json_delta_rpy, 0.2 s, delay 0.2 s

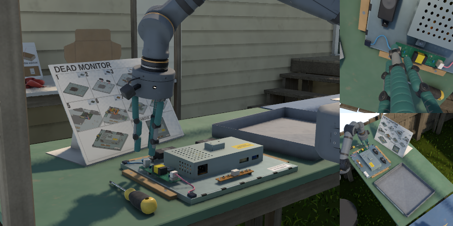R 582 224 77, 17 0 -98, -49 -87 -9, 30. Base. Camera -252 756 362, 79 -57 -20, -59 -81 0

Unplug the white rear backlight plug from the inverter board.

{"arm": {"position": {"x": 1.3, "y": 0.5, "z": -7.8}}}
